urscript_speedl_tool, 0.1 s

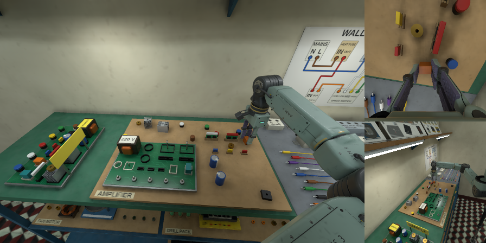R 290 461 474, 0 100 0, -13 0 99, 27. Base. Head 4 38. Camera 505, 0 62 79, 100 0 0

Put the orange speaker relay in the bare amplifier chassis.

speedl(in_tool([0.000, 0.000, -0.034, 0.00, 0.00, 0.00]), a=5)
rq_move(221)
set_base([0.000, 0.000, 0.00])
set_head([0.00, 0.00])
